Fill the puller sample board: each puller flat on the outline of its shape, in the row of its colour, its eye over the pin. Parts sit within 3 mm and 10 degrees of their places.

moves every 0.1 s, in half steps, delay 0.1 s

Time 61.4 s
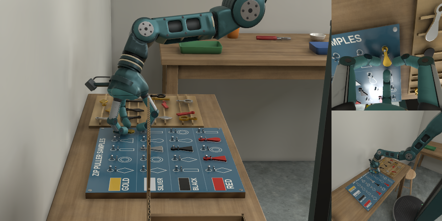C519 R479621560505600500559497581029t500477637i520511637m481511637e549550592

R522472536500494504500
R535474555500492504500
R544480570499490503500
R551488582499488503500
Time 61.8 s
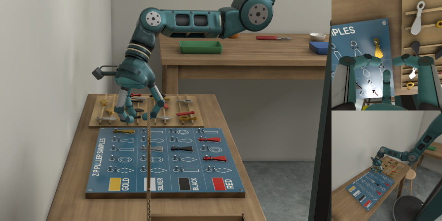C519 R486615572502600500554499584029t500477637i520511637m481511637e559554598

R556494587501488502500
R558498592501486502500
R560500596500486500500
R560502598502486499500
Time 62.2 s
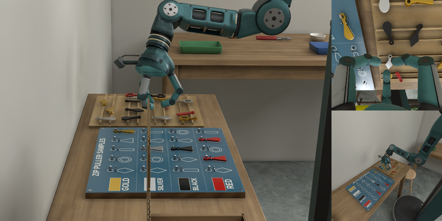C519 R496614589500600500547500588029t500477637i520511637m480511637e572557602

R560506596503486501500
R555508590500486500500
R552510584502488499500
R546512574502490499500
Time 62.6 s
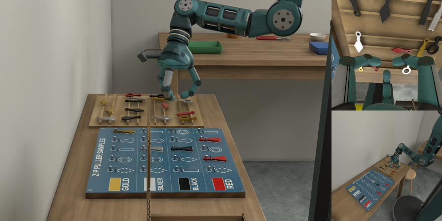C519 R509615609499600499537501593029t500477637i520511637m480511637e578557602

R538514562502492499500
R526512543501494497500
R516508526
R506504513
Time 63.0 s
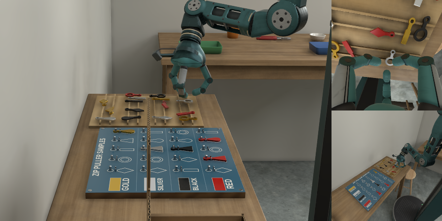C519 R516618620499600499532501595029t500477637i520511637m480511637e578557603

hold
hold
hold
hold
R498508501
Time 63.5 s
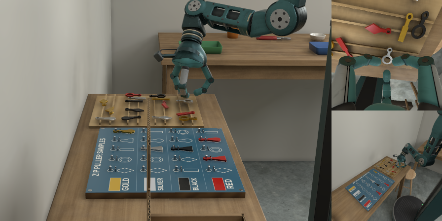C519 R517618621500600500532500595029t500477637i520511637m480511637e578557603

R499514503502500499500
R499518503
R500520500
R500516500
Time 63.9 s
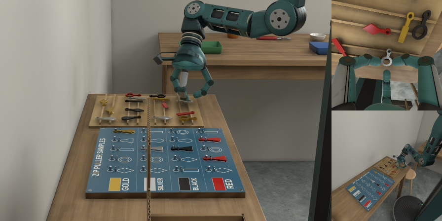C519 R517621622500600501532499595029t500477637i520511637m480511637e578557603

R500510500
hold
hold
hold
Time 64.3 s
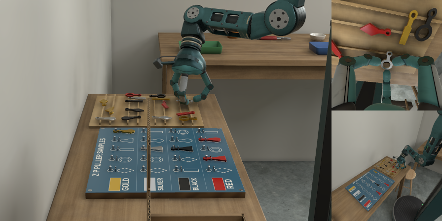C519 R517623622500600501532499595029t500477637i520511637m480511637e578557603

Rt500507500i495497500m505497500
hold
Rt500506499i495497499m505497499
Rt500500499i498499499m502499499
Rt500501498i497498497m504498497
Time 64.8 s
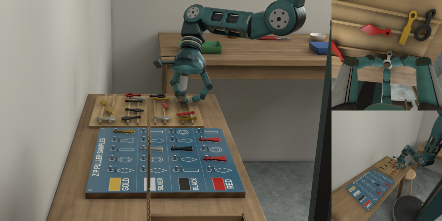C519 R517623622500600501532499595022t500482637i517510638m483510638e578557603

hold
R500498500
R500490500
R497478488
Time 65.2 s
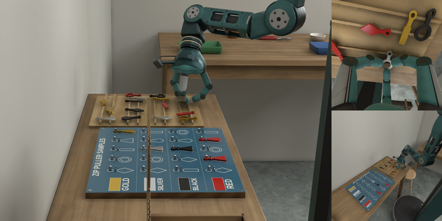C519 R517622622500600501532499595022t500482636i517510637m483510637e578557603

R493470468498500501500
R489470446
R486478428498498501500
R481486412
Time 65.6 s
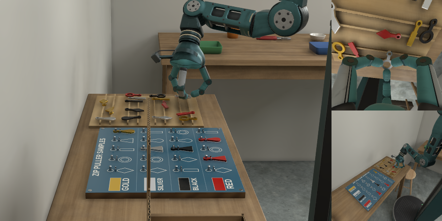C519 R514616611500600500532500595022t500482636i517510637m483510637e580557602

R480492400
R478496390499498498500
R475498382
R472498377498498501500
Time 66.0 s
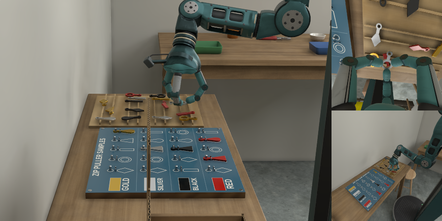C519 R510615588501600500531499595022t500482636i517510637m483510637e580557601

R472500372498498501500
R472500371
R472500371498498501500
R472500372
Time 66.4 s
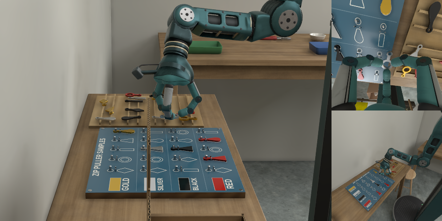C519 R504615560501600501529499596022t500482636i517510637m483510637e571556598

R472500377497498499500
R473500383
R476500390
R481504406500498500500
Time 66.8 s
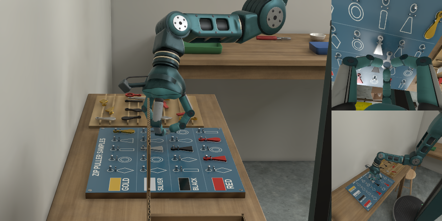C519 R499615535502600500528499596022t500482636i517510637m483510637e558553587

R483508420
R484510439499500498500
R490512463
R496508480
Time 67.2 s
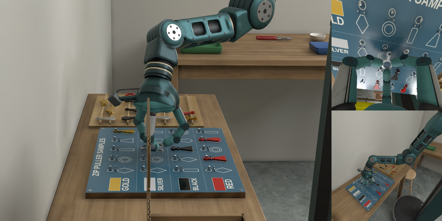C519 R496618521503600501528498596022t500482636i517510637m483510637e550548578

hold
R500500500
hold
hold
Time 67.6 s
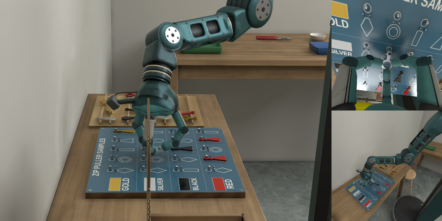C519 R495618520503600500528499596022t500482636i517510637m483510637e550547577

hold
R500506500
R500514500500502500500
R500518500
R500516500
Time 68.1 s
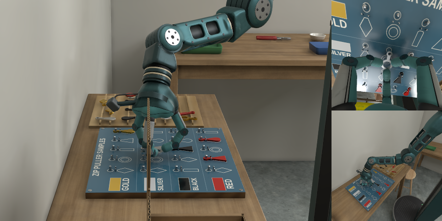C519 R495620520503600500528499596022t500482636i517510637m483510637e549547577

R500512500
R500508500
R500504500
hold
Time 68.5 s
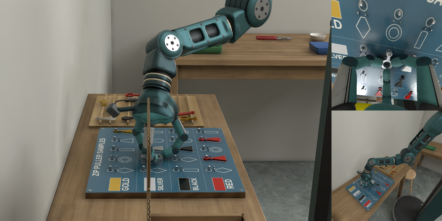C519 R495623520503600500528499596022t500481637i517510636m483510637e549547576

hold
Rt500501500i498499499
Rt500501500i499500500m501499499
Rt500499500i501500500m499500500
Rt500499500i501501500m498501500
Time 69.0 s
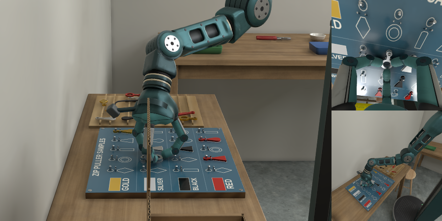C519 R495623520503600500528499596022t500481637i517510637m483510637e549547576

Rt500497500i502501500m498501500
Rt500497500i502501500m497502500
Rm498501500
hold
